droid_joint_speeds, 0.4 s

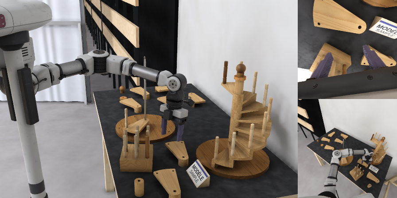R joints 11 93 98 84 81 84 -76, 575 -451 132, -10 3 -99, -30 -95 0, 72. Torso joints 688. Base. Camera -509 -901 746, 83 42 -36, 45 -89 0

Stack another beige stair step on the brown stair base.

[0.24, -0.03, 0.06, 0.34, 0.09, -0.32, -2.08, 0.34, -0.001, 0.000, 0.000, 0.000]
